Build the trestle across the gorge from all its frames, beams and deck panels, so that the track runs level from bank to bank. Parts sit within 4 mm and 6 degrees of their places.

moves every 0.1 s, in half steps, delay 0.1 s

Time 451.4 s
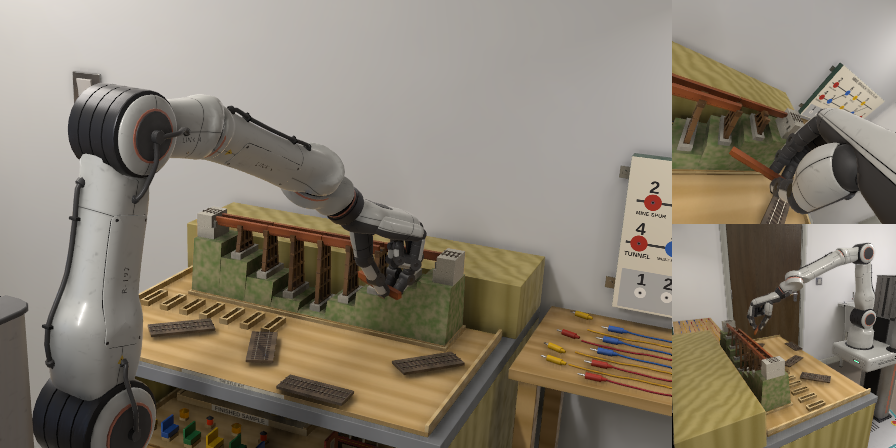C518 R530651628516598514580479556003t521554676i534577678m510578678r486561580l469560572e441562516

R516480512506482497500
R514480512506484497500
R514482512506482497500
R514482512506482497500
R514480512506484497500
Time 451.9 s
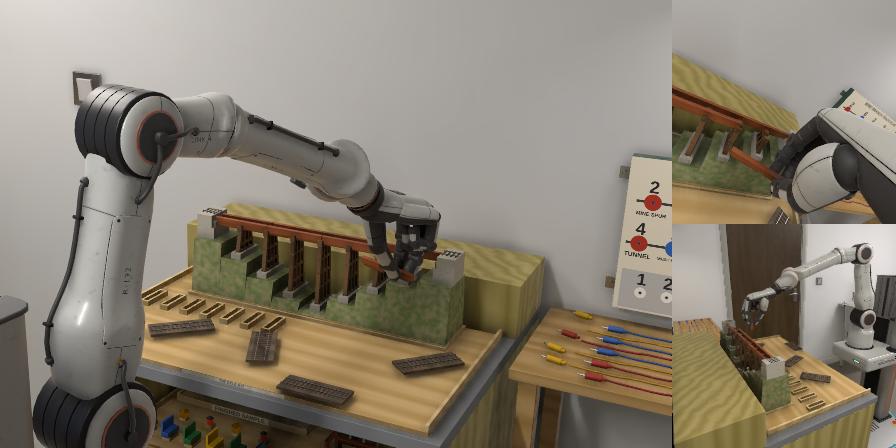C518 R535646633516597521568474569003t521554676i534577678m510578678r486561580l469560572e443562516

R514480512506484497500
R512482513506482497500
R514484512506482497500
R514484514506482499500
R514484514506482499500
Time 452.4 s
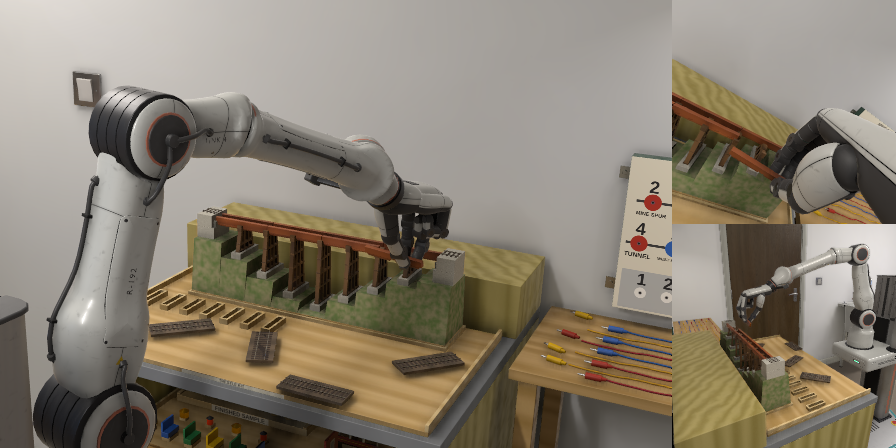C518 R539641637514595527556470577003t521554676i534577678m510578678r486561580l469560572e446563518

R512490513506482497500
R511494511506484497500
R507498507
R502498502
hold
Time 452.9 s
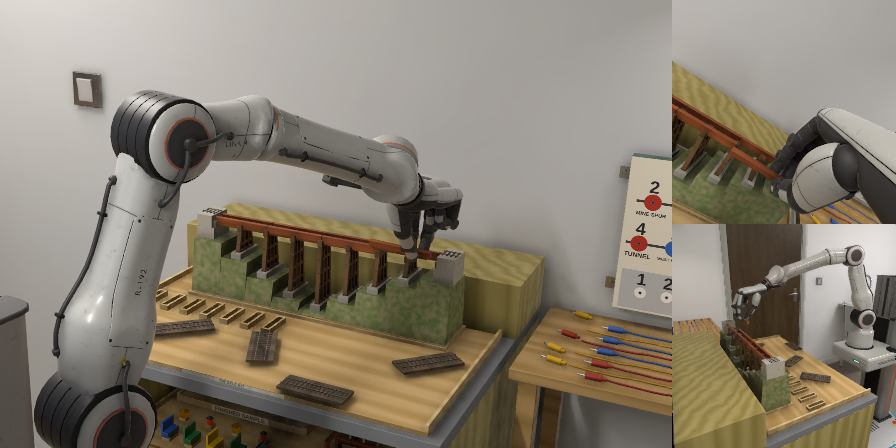C518 R542640641511594532544466583003t521554676i534577678m510578678r486561580l469560572e451565521

hold
R505498507t503519493m498490495
R508498519
R514502529
R516502532
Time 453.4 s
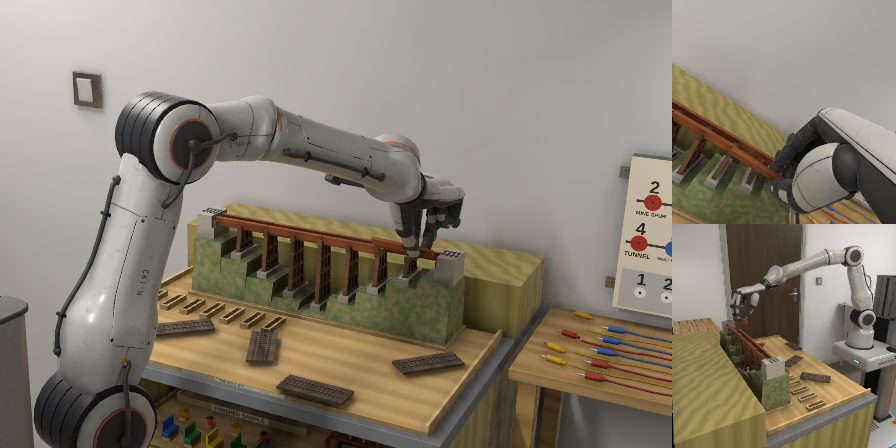C518 R543639643511594533544466583003t522554676i534578678m508578677r486561580l469560572e453565523

R514502529
R508502519
R503506510502500500500
R502510502
R502510500
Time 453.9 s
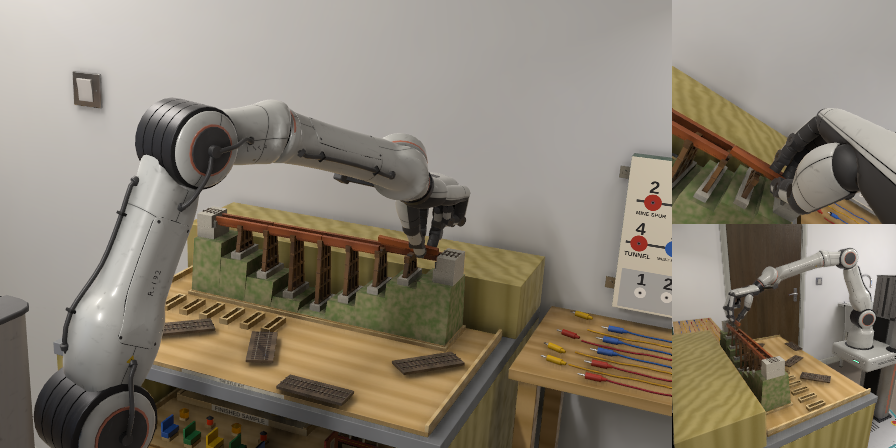C518 R546641650511594532544466583003t522554676i534578678m508578677r486561580l469560572e457568528

R504508500
R502506502500500498500
R500506502497500494500
R498506502497500494500
R498506502499500494500
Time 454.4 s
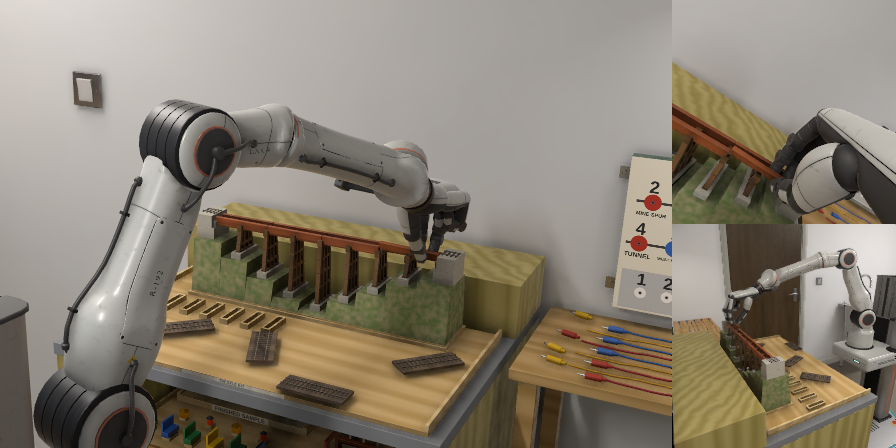C518 R547644651512594532543466583003t522554676i534578678m508578677r486561580l469560572e458569529

R498506500
R500506498
R500504498
hold
hold
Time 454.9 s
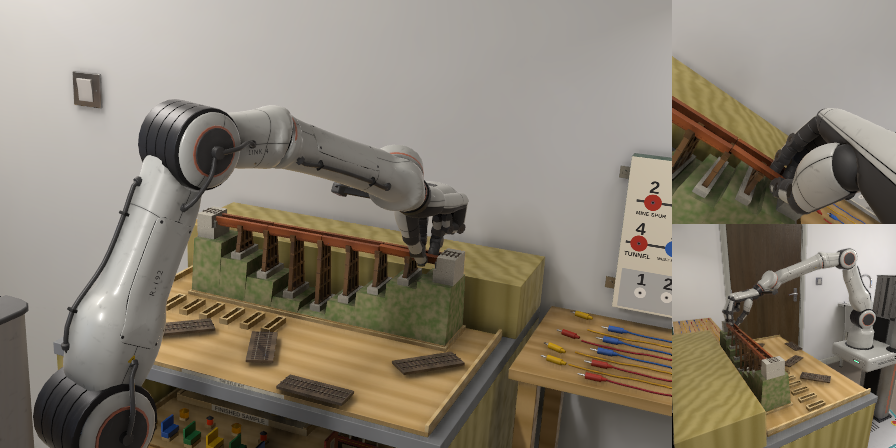C518 R547645651515594532543465583002t522554676i534578678m508578677r486561580l469560572e458569529

R498498498498496498500
R498496496498492498500
hold
hold
R500500498
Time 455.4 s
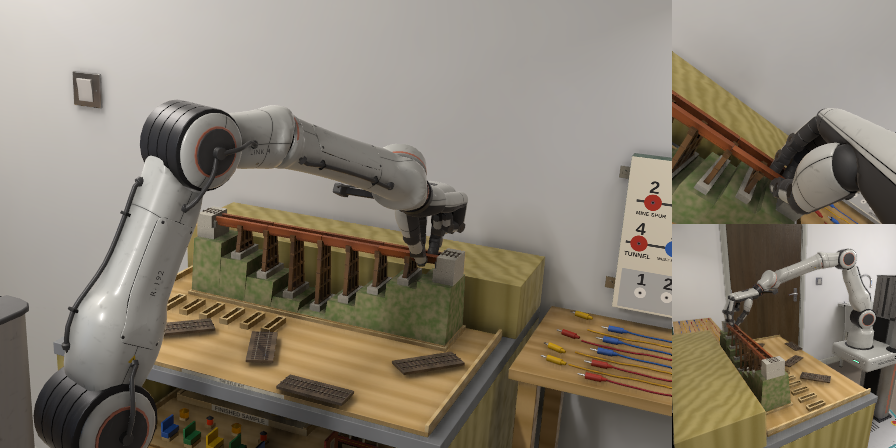C518 R547645651514594531539466585003t522554676i534578678m508578677r486561580l469560572e458569529

R500502498
hold
Rt502519494i498489496m500491496
R498500498
hold
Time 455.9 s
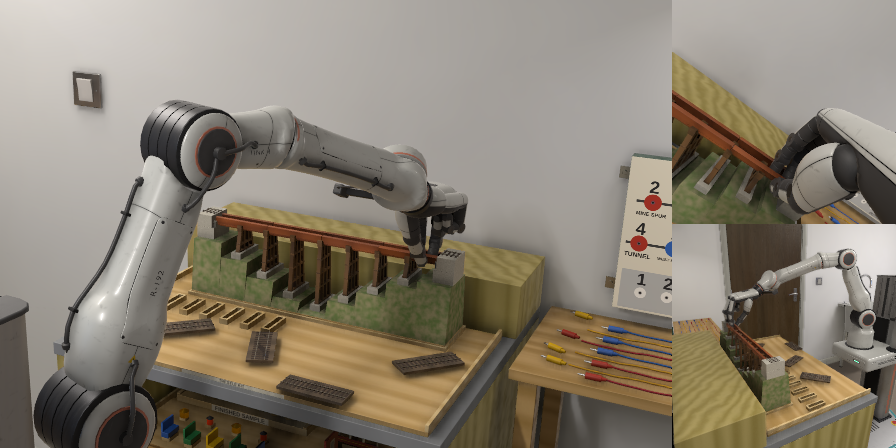C518 R547645651514594531539466585003t522554676i534578678m508578677r486561580l469560572e458569530

hold
hold
R498498496t501514495i498492497m500493497
Rt500505499i499497499m500498499
Rt500499500i500501500m500501500
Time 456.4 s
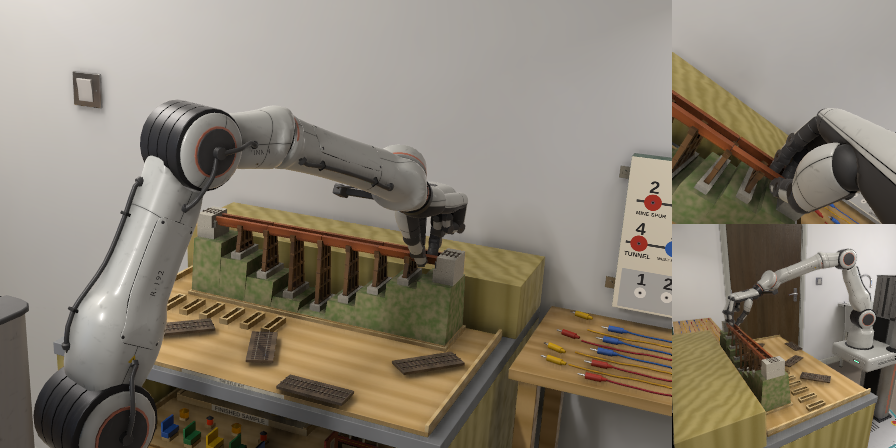C518 R547645651514594531540466585003t522554676i534578678m509578678r486561580l469560572e458569529

R500496496t500499500i500501500
R500494496504500498500t500498500i500502500m500501500
R498490496508500497500t500498500i500502500m500502500
R500488500508500497500t500497500i500503500m500503500
R502486504t500498500i500503500r500499502l500499502
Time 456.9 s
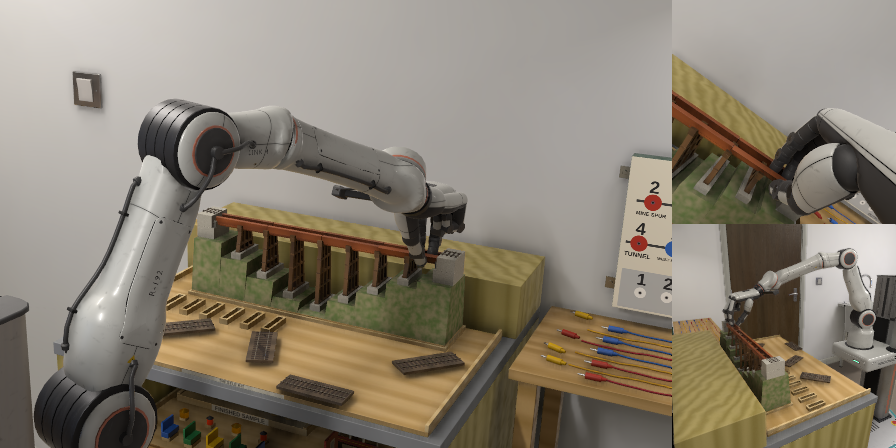C518 R547645650515593534539463584008t521551677i534581678m509580678r486561580l469560572e458568528

R502492502502500498500m500502500r500500505l500500504
Rr500497508l500498505
Rr500499504l501497508
Rr500496506l502497505
R498496498r500497505l501500503
